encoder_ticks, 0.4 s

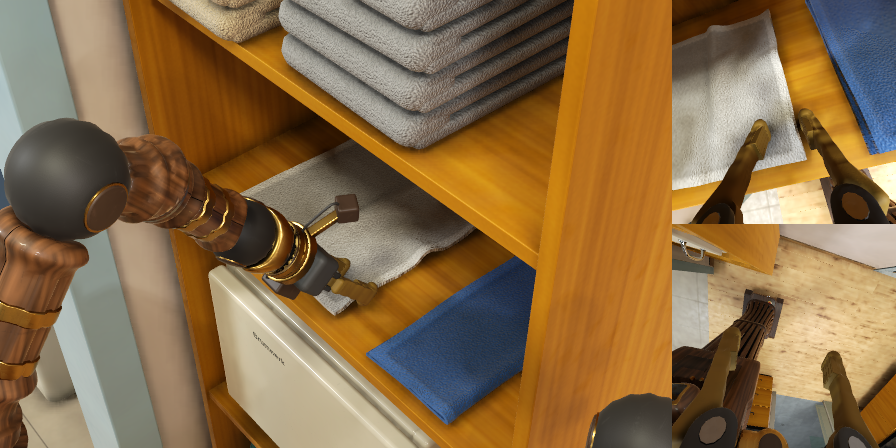R joints 169 19 25 107 -23 -72 31, 388 -194 1400, 0 0 -100, 0 -100 0, 100. L joints 151 -2 -14 115 107 -17 67, 553 302 1266, 65 -4 -76, -4 -100 1, 37. Torso joints 614. Camera 27 -363 2137, 45 58 -68, 77 -63 -4
3975,2265,2336,3269,1781,1234,2398,100,3766,2028,1885,3359,3267,1856,2814,37,614

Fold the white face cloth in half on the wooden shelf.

3973,2264,2336,3267,1781,1234,2397,100,3745,2016,1878,3357,3300,1841,2791,0,614
